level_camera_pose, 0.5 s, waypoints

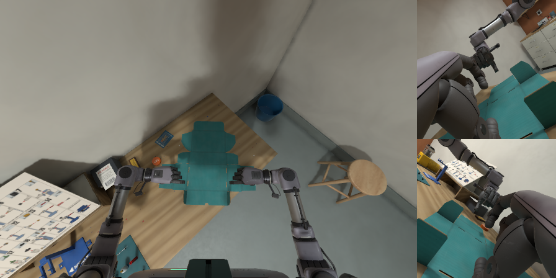R 129 752 68, -60 80 1, -80 -60 1, 28, tips 16 16 108, 24 76 109, 5 44 74, -11 40 66, -27 37 60. L -142 752 72, 60 80 -1, -80 60 1, 28, tips 16 -17 108, 24 -76 109, 5 -44 74, -11 -40 66, -27 -37 60. Base. Head 0 69. Camera 851, 0 93 36, 100 0 0
R532688267440580501420440501028t500500500i500500500m500500500r500500500l500500500 L465688268560580499420560501028t500500500i500500500m500500500r500500500l500500500 B500500500 E500500

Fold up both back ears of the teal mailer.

R542696300469595500405469501028r500500501l500500501 L456697301531595500405531502028
